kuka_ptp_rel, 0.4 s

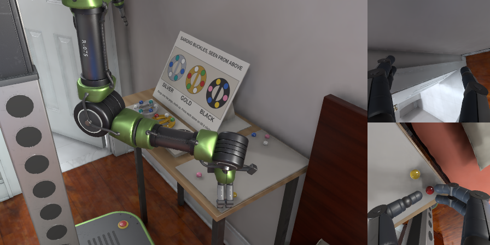R joints 46 -11 100 38 -102 74, 326 -382 17, 0 0 -100, -45 -89 0, 22, tips 0 -20 130, 12 19 130, -12 19 131. L joints 57 28 89 9 -107 12, 452 762 259, 41 63 -66, -16 -66 -73, 126, tips 0 75 145, 12 -74 147, -12 -74 147. Torso joints 694. Base. Camera -102 -991 749, 38 75 -54, 89 -45 -1

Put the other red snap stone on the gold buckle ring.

R: PTP_REL {A1 0.00, A2 0.17, A3 -1.20, A4 -0.12, A5 0.82, A6 -0.64}
R: GRIP(5.4)
R: SET_thumb({thumb_x 0.0, thumb_y 6.8, thumb_z 0.0})
R: SET_index({index_x 0.0, index_y -6.3, index_z 0.1})
R: SET_middle({middle_x 0.0, middle_y -6.3, middle_z 0.1})
